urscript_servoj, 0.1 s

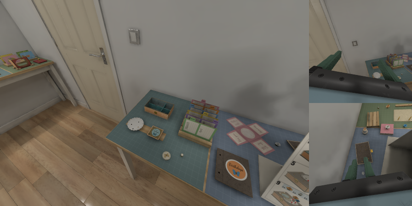R joints 139 72 -116 87 -122 100 104, 473 -654 247, -5 -66 -75, -100 7 0, 21. L joints 49 64 55 123 -77 85 -16, 338 433 551, 87 -48 -7, -47 -79 -39, 110. Torso joints 433. Base. Head 2 41. Camera 183 4 550, 75 3 -66, 4 -100 0
servoj([2.4210, 1.2575, -2.0253, 1.5243, -2.1302, 1.7475, 1.8214]) # right
rq_move(207) # right
servoj([0.8500, 1.1095, 0.9543, 2.1471, -1.3388, 1.4793, -0.2774]) # left
rq_move(0) # left
set_torso([0.433])
set_base([0.000, 0.000, 0.0000])
set_head([0.0385, 0.7210])

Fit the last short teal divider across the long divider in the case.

servoj([2.4203, 1.2571, -2.0256, 1.5229, -2.1302, 1.7468, 1.8211]) # right
servoj([0.8500, 1.1106, 0.9536, 2.1478, -1.3391, 1.4787, -0.2763]) # left
set_base([0.004, -0.035, -0.0168])
